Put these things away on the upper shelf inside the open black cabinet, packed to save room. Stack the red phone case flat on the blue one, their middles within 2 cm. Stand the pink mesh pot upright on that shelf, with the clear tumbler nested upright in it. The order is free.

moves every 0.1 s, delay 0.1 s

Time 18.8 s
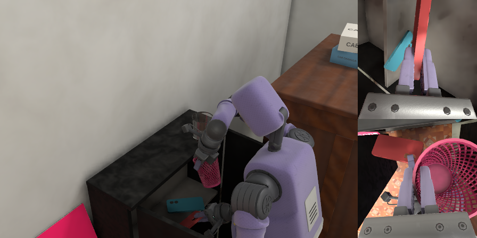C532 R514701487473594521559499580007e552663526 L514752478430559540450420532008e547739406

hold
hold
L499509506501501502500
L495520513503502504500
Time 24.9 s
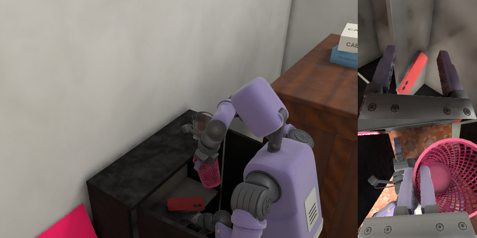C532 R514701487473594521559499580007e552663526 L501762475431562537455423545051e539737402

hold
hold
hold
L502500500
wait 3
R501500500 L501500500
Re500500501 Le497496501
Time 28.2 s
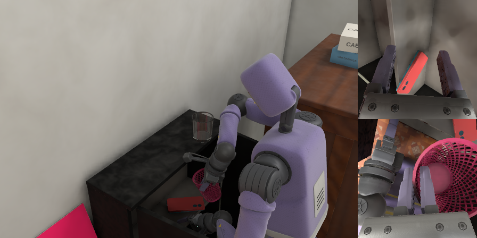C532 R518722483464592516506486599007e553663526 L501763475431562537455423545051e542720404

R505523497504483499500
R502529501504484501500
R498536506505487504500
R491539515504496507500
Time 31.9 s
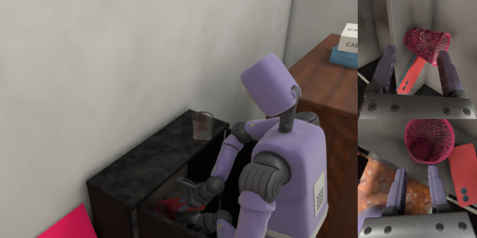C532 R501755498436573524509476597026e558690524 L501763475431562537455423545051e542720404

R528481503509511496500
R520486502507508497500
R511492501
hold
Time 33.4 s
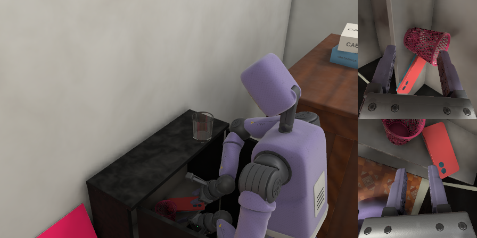C532 R511747499444572541520463591026e557686524 L501763475431562537455423545051e542720404

R496487486501487502500
R495485483501484502500
R494483481501482503500
R494482481501482503503
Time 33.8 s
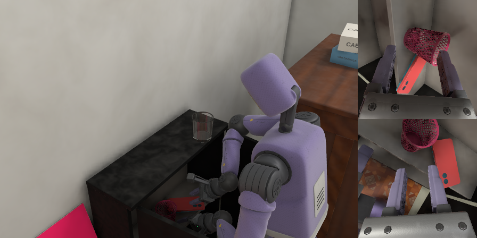C532 R509741492434569530502462592026e555683524 L501763475431562537455423545051e542720404

R495482481501482503500
R495482481501482503500
R495483481500482503500
R495482481500482502500
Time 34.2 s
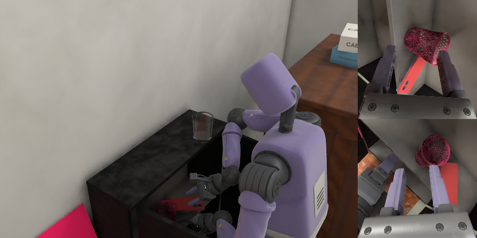C532 R506734483426566511478460589029e554676525 L501763475431562537455423545051e542720404

R496476481501482502500
R497468482501483501500
R500459489501489498500
R503452497501497495500
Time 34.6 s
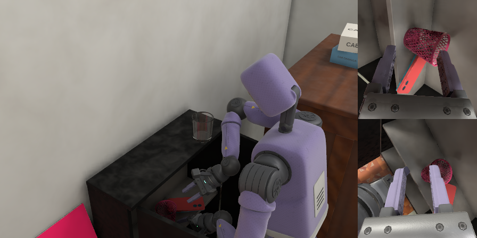C532 R504722476424565493457458580029e553666526 L501763475431562537455423545051e542720404

R506449504501504492500
R508450509501510491500
R509451513501514491500
R509452516501516491500
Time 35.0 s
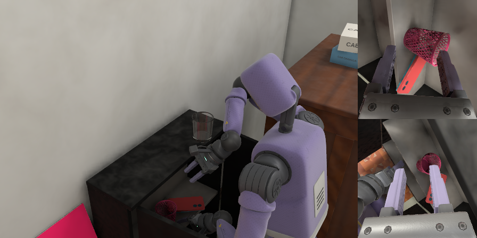C532 R507700478432573500459462583029e557645526 L501763475431562537455423545051e542720404

R509456517501517492500
R508461517500517493500
R507468517499518495500
R506474518499519497500
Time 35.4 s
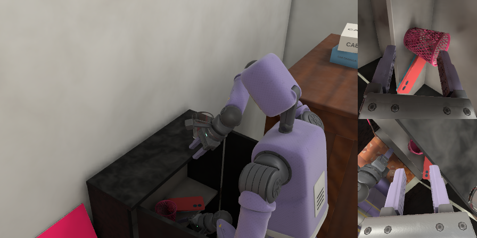C532 R510682485443581515476466591029e565631524 L501763475431562537455423545051e542720404

R504482519499519500500
R503488519499519502500
R502492518499518503500
R502496517499518504500
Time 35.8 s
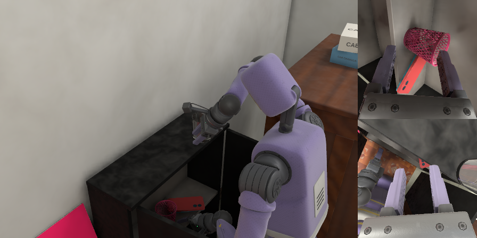C532 R511674493449581529503468595029e568626523 L501763475431562537455423545051e542720404

R502497517499518505500e502497499
R502497517499518505500e502497499
R502497517499518505500e501498499
R501498517499517505500
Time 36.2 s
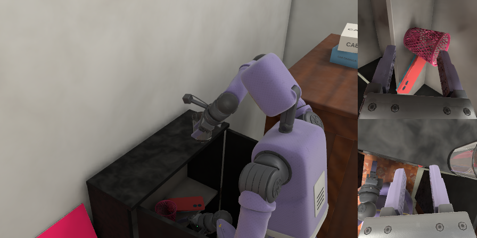C532 R512673501453578541531471591029e570625523 L501763475431562537455423545051e542720404

R502498517499517505500
R502497517498518505500
R502497517498518504500
R502497516499517504500
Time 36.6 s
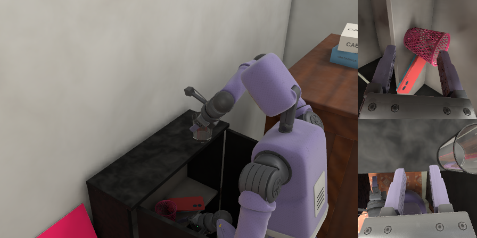C532 R512673509460576551556477580029e570625523 L501763475431562537455423545051e542720404

R503498516499517505500
R503498516499518505500
R503497516499518505500
R503497516499517505500e498500498
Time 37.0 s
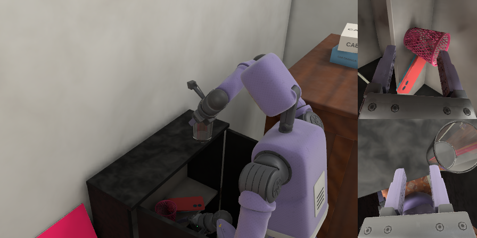C532 R513672516469575559577483562029e570625523 L501763475431562537455423545051e542720404

R503498516499517505500e498500498
R503498516499518504500
R502498516498518504500
R503498515498517505500
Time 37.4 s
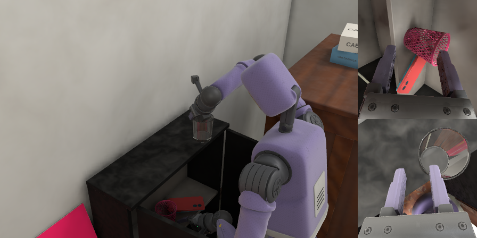C532 R513671523481574564591489539029e569625523 L501763475431562537455423545051e542720404

R503498512499513504500
R502498508500509502500
R502499504500505501500
R501499501500502501500
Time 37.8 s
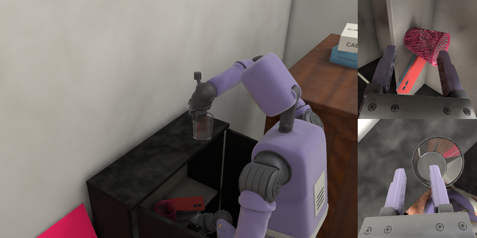C532 R514670528489575566597494522029e568626523 L501763475431562537455423545051e542720404

hold
hold
R498507504
R496514508
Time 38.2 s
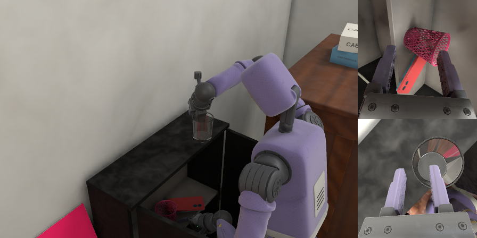C532 R514671528489575566598495521029e568626523 L501763475431562537455423545051e542720404

R496520509
R498523508
R500521506
R501517504e496507502
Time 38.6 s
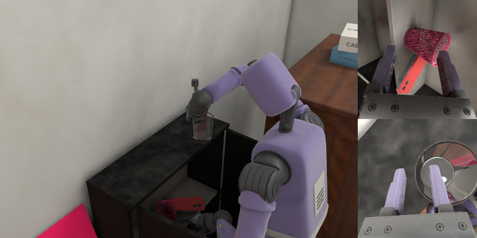C532 R512680532490575566598495521029e566631525 L501763475431562537455423545051e542720404

R501510502
hold
hold
R501499499500500500471
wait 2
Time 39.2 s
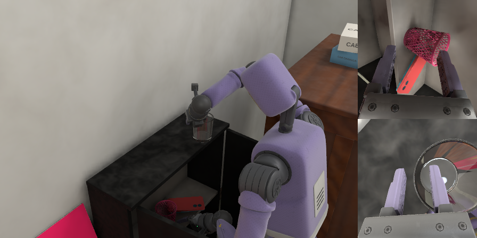C532 R512684533490575566598495521029e565632526 L501763475431562537455423545051e542720404

hold
hold
hold
hold
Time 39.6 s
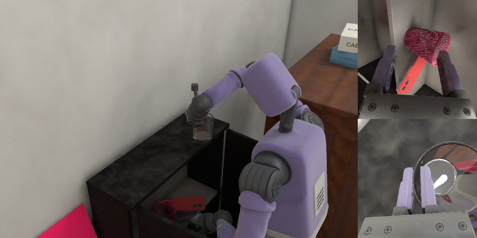C532 R512684533490575566598495521008e565632526 L501763475431562537455423545051e542720404

hold
R504489498
R507480493500499499500
R512480478500495494500
R516485463499491489500
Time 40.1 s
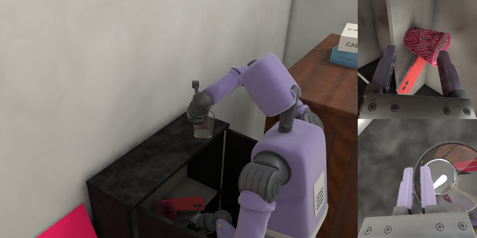C532 R513680532490575565597494522007e566630525 L501763476431562537455423545051e542720404

R517491457498489487500
R515496458498488487500
R513501463499487488500e492496485
R511506469498485489500e493498488
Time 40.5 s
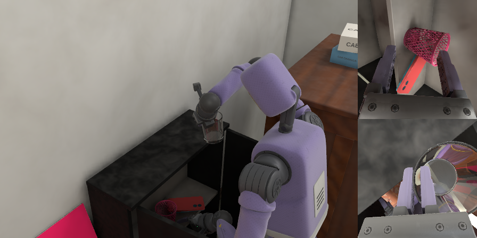C532 R519676514493578562590479537007e565626519 L501763475431562537455423545051e542720404

R507512477497484491500
R504516483497483494500
R502518487497483495500
R502518490497483495500
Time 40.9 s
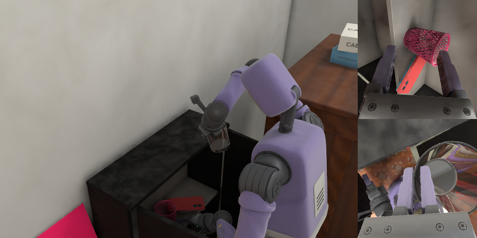C532 R522681504489581557576470558007e562627517 L501763475431562537455423545051e542720404

R502519490496483495500
R501519490496483496500
R501519490497483496500
R502519490497483495500
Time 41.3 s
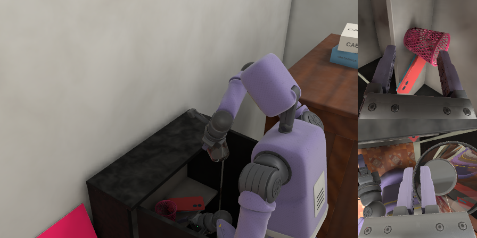C532 R521689499480585549556469577007e561631520 L501763475431562537455423545051e542720404

R502519490497483495500
R502518491497483496500e497509505
R502518491497483496500
R502518490497483496500
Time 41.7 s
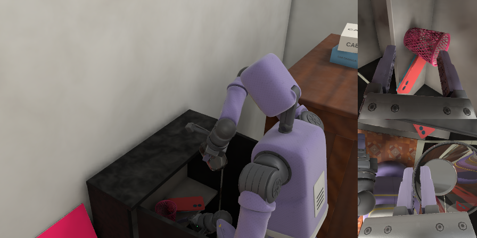C532 R522699495474588538531470590007e559635522 L501763475431562537455423545051e542720404

R502519490497484496500
R502519490497483496500
R502518490497483495500
R503518490497483495500
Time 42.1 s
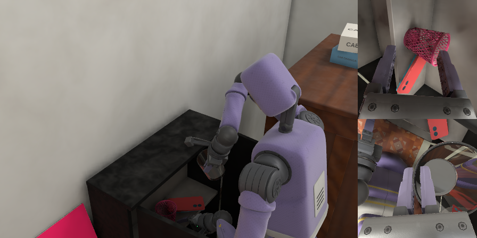C532 R522708491470592526505474596007e557641524 L501763475431562537455423545051e542720404

R503518490497483496500
R503519490497484496500
R502518490497484496500
R502517491497484496500
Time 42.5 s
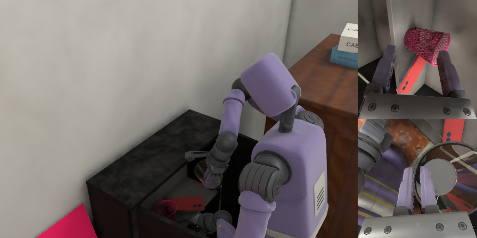C532 R522717486471595514478479595007e555647525 L501763475431562537455423545051e542720404

R503513493498487497500
R503509495499491498500
R502504497499495499500
hold
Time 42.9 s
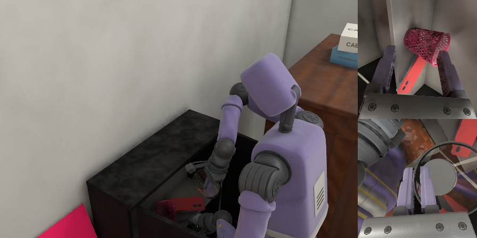C532 R522723483474596505459484590007e554652526 L501763475431562537455423545051e542720404

hold
hold
R501499500501500500500
R500504500500500501500
R499514500499500503500
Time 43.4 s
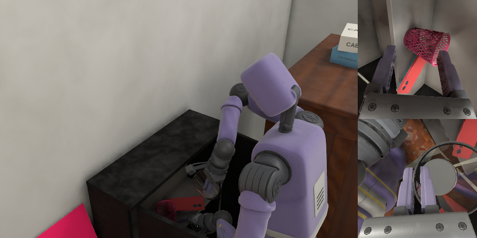C532 R522724482474596504457485589007e554652526 L501763475431562537455423545051e542720404

R496527500498500505500
R493539500496500507500
R488542502495503510500
R481539504496506511500
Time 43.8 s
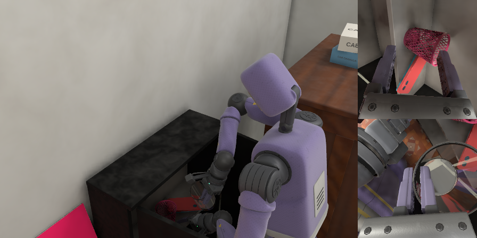C532 R519738483465594499459486590007e554662527 L501763475431562537455423545051e542720404

R475528507499510511500
R471513511501513510500
R468503512501515510500
R466498513502516510500
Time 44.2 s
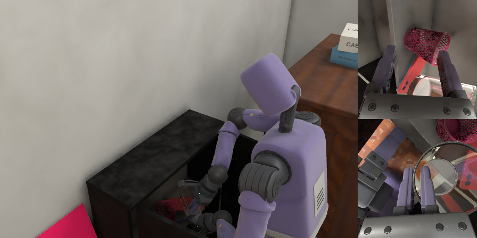C532 R507749486451587504476482595007e554676525 L501763475431562537455423545051e542720404

R466496513502516509500
R467495513502516509500
R467495513502516509500
R468495513502516509500
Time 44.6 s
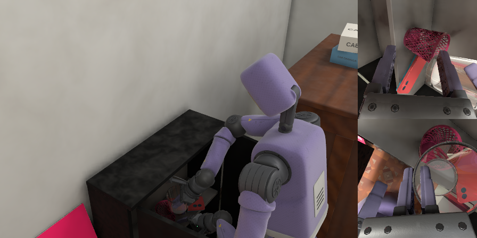C532 R492748492443580519502479598007e551680520 L501763475431562537455423545051e542720404

R472495511502515508500
R479496508501511506500
R487496505501507504500
hold
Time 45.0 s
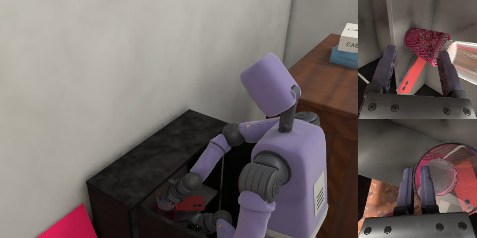C532 R480748497440574531522478595007e548684511 L501763475431562537455423545051e542720404

hold
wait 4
R502498501
hold
hold
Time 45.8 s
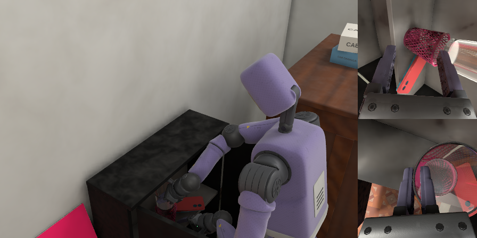C532 R480747497440573532524478595007e548684510 L501763475431562537455423545051e542720404

R501498500
hold
R502498500500500500500
R503499501497500501500
R503500503495500503500
R503500504494500503500
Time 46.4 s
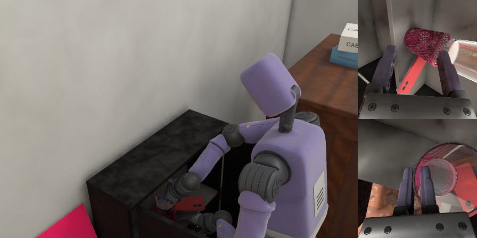C532 R480747497439573531524480595007e548684511 L501763475431562537455423545051e542720404

R504500504493500503500
R504502504493500503500
R503504503494500502500
R502509502
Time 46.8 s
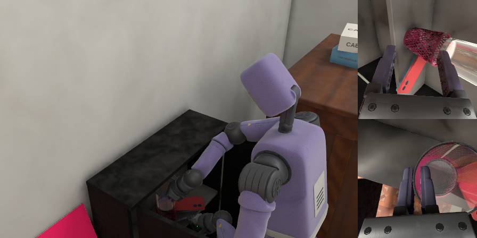C532 R481748499436573523525491597007e551685516 L501763475431562537455423545051e542720404

R501514501499500499500
R500515501500500498500
R500515501500500498500
R501514500500500498500
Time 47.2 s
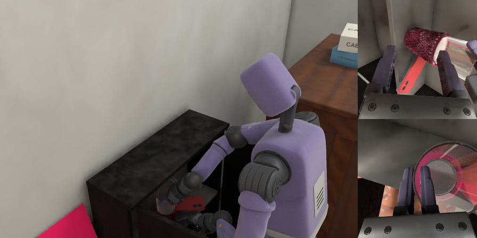C532 R480754500436574520525495597007e552689514 L501763475431562537455423545051e542720404

R501511500500500498500
R501505500
hold
hold
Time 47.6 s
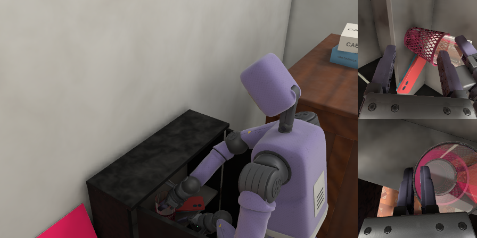C532 R480760500438576520524494597007e551692510 L501763475431562537455423545051e542720404

R502498501500500500500
hold
R502498500500500500518
hold
hold
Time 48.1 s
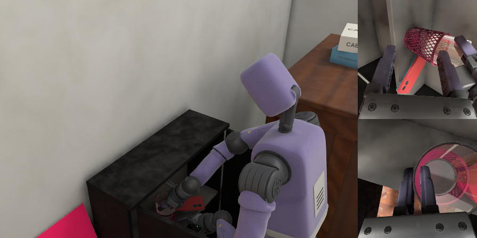C532 R480760500438576520524495597010e551692510 L501763475431562537455423545051e542720404

hold
R504495499
R508486498
R513480499500502500500
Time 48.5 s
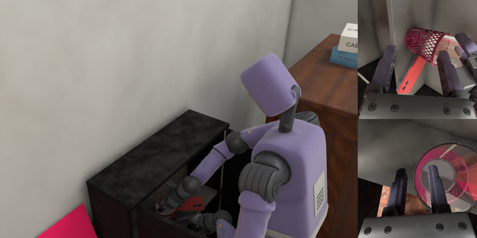C532 R480759499438576520524495597025e552691511 L501763475431562537455423545051e542720404

R519477500500506501500e502485518
R524482502501510502500
R525491505501514502500
R525496507501517502500
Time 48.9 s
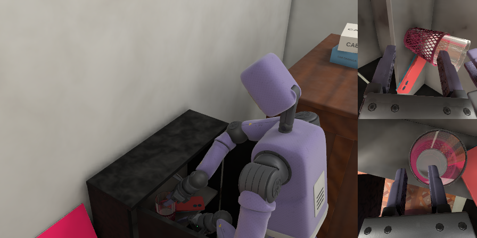C532 R488751499439575525532495595025e553686519 L501763475431562537455423545051e542720404

R526498508501517502500
R527498508501517503500
R526498508501518503500
R526499507501518502500
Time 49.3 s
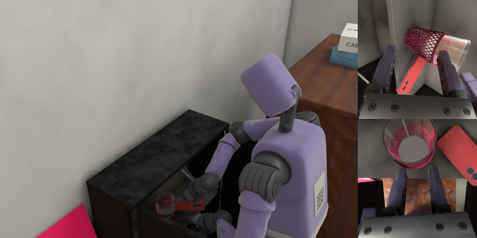C532 R499749502444573541555495584025e556688522 L501763475431562537455423545051e542720404

R527499507502517502500
R527498507502517502500
R526498507501518502500
R524499506501516502500
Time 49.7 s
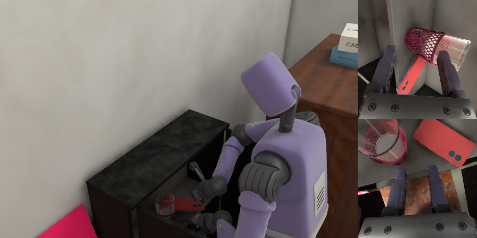C532 R510749505454570555574496567025e558692522 L501763475431562537455423545051e542720404

R519499505501512502500
R512499503501507501500
hold
hold
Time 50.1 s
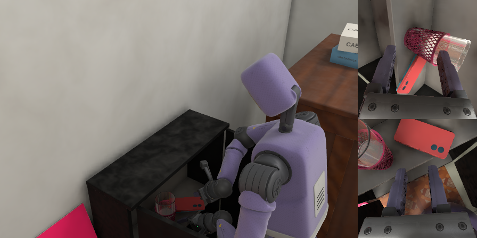C532 R518748507463568563585498552025e561695522 L501763475431562537455423545051e542720404

hold
hold
hold
hold
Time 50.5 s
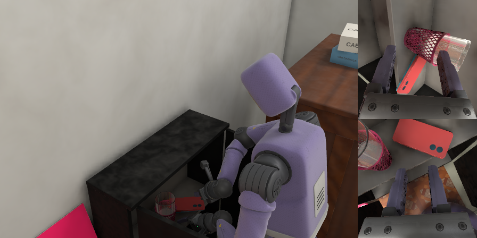C532 R518748507464568564586497552025e561695522 L501763475431562537455423545051e542720404

hold
hold
hold
hold
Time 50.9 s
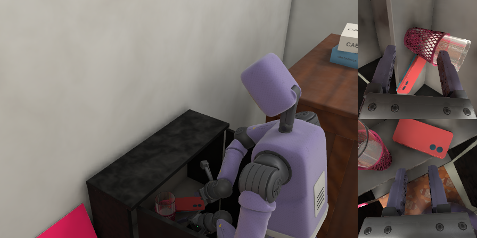C532 R518748507464568564586497552025e561695522 L501763475431562537455423545051e542720404

done
